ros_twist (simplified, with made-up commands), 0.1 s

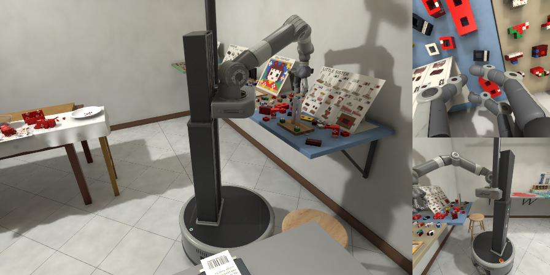R 461 545 874, 0 0 -100, -20 98 0, 59, tips 0 -42 176, 30 -14 161, 0 40 178, -30 -16 156. Base. Camera 182 -1232 1427, -19 87 -45, 98 18 -7

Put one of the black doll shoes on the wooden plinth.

twist: {linear: {x: -0.065, y: -0.016, z: -0.051}, angular: {x: 0.00, y: 0.00, z: 0.00}}
gripper: {position: 0.060}
thumb: {thumb_x: 0.000, thumb_y: 0.000, thumb_z: 0.000}
index: {index_x: 0.000, index_y: -0.011, index_z: -0.018}
middle: {middle_x: 0.000, middle_y: 0.000, middle_z: 0.000}
ring: {ring_x: 0.000, ring_y: -0.008, ring_z: -0.016}
cmd_vel: {linear: {x: 0.000, y: 0.000}, angular: {z: 0.00}}
